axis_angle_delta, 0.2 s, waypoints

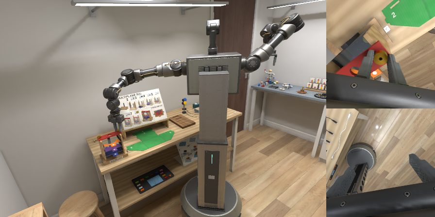R 426 -469 533, 0 0 -100, 0 -100 0, 110. L -212 682 211, 0 0 -100, -12 -99 0, 28. Base. Camera -1318 68 840, 90 21 -37, 20 -98 -8

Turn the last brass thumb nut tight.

right position: 0.0 0.0 0.0
left position: 0.0 0.0 0.0; rotation: -0.01 -0.01 1.00 17.7; gripper: 2.1
base: 0.0 0.0 0.0
